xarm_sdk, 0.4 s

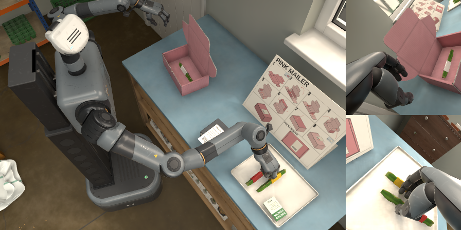R 695 -412 28, 0 1 -100, 37 -93 -1, 24, tips 16 26 124, 25 67 124, 6 67 125, -13 41 66. L 423 384 223, 25 0 -97, -88 42 -22, 38, tips 17 -20 123, 26 -74 125, 6 -74 124, -13 -40 67. Base. Camera 279 -788 1288, 6 51 -86, 97 -24 -7
right.set_servo_cartesian([695.3, -412.2, 27.6, -179.5, 0.0, 21.6])
right.set_gripper_position(213)
right.move_thumb(16.3, 26.5, 123.8)
right.move_index(25.4, 67.2, 124.4)
right.move_middle(5.6, 67.0, 124.6)
right.move_ring(-13.2, 40.7, 66.3)
left.set_servo_cartesian([422.7, 384.2, 222.7, -167.0, 6.2, -114.0])
left.set_gripper_position(333)
left.move_thumb(16.7, -19.7, 123.3)
left.move_index(26.0, -73.9, 124.8)
left.move_middle(5.6, -73.7, 124.2)
left.move_ring(-13.1, -40.3, 66.6)
base.move(0.0, 0.0, 0.0)

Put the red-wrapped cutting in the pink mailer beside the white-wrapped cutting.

right.set_servo_cartesian([694.1, -413.2, 26.2, -179.6, 0.0, 21.6])
right.set_gripper_position(212)
right.move_thumb(16.4, 26.4, 123.8)
right.move_index(25.1, 67.3, 124.4)
right.move_middle(5.6, 67.1, 124.6)
right.move_ring(-13.4, 40.8, 65.8)
left.set_servo_cartesian([422.8, 384.1, 222.7, -167.0, 6.2, -114.0])
left.set_gripper_position(336)
left.move_thumb(16.3, -19.8, 123.2)
left.move_index(26.0, -73.8, 125.3)
left.move_middle(5.6, -74.3, 124.4)
left.move_ring(-13.1, -40.3, 66.7)
